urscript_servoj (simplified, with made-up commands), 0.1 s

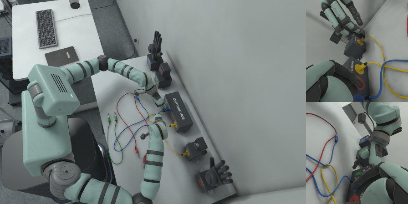R joints 83 58 -52 106 102 -69 6, 566 -75 931, 25 0 -97, 28 96 7, 23, tips 13 22 104, 18 57 106, 3 57 106. L joints 75 45 -47 92 91 -62 2, 621 41 879, 23 -12 -96, -39 90 -20, 24, tips 12 -21 104, 18 -57 105, 3 -57 105. Torso joints 150. Base. Camera 330 -428 1872, 23 45 -86, 94 -32 8
right: servoj([1.4493, 1.0117, -0.9090, 1.8413, 1.7761, -1.2112, 0.1056])
right: rq_move(183)
right: set_thumb([0.013, 0.022, 0.104])
right: set_index([0.018, 0.057, 0.106])
right: set_middle([0.003, 0.057, 0.106])
left: servoj([1.3074, 0.7895, -0.8245, 1.6008, 1.5860, -1.0799, 0.0430])
left: rq_move(180)
left: set_thumb([0.012, -0.021, 0.104])
left: set_index([0.018, -0.057, 0.105])
left: set_middle([0.003, -0.057, 0.105])
set_torso([0.150])
set_base([0.000, 0.000, 0.0000])

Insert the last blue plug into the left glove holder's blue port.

right: set_index([0.018, 0.058, 0.106])
right: set_middle([0.003, 0.057, 0.105])
left: servoj([1.3226, 0.8651, -0.8680, 1.7429, 1.4394, -1.1602, 0.4385])
left: rq_move(182)
